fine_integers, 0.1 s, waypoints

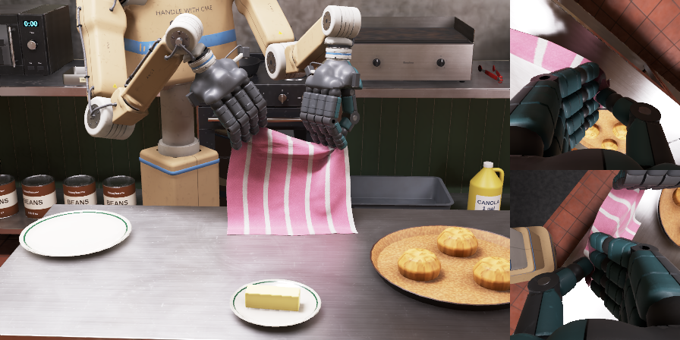R 500 -148 1122, 24 45 -86, 97 -18 17, 0, tips 0 -17 180, 43 3 183, 14 3 183, -14 3 183, -43 3 183. L 626 12 1099, 7 -16 -98, 14 98 -15, 0, tips 0 16 180, 43 -4 184, 14 -4 184, -14 -5 184, -43 -4 184. Camera 1706 -1188 1592, -70 62 -34, 67 75 -1
49960,-14837,112209,-21569,-18717,-7295,0,0,-1675,18002,4273,323,18339,1425,329,18341,-1424,329,18341,-4273,318,18336,62608,1199,109931,2124,30416,-2343,0,0,1573,18034,4273,-444,18360,1424,-449,18362,-1424,-450,18362,-4273,-439,18357

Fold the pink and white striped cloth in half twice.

49274,-14358,113387,-21297,-18485,-7455,38,0,525,16969,4273,-672,17886,1424,-671,17886,-1424,-672,17886,-4273,-674,17885,62263,1544,111400,2133,29993,-3396,0,0,-748,16891,4273,572,17900,1424,571,17901,-1424,571,17901,-4273,574,17900
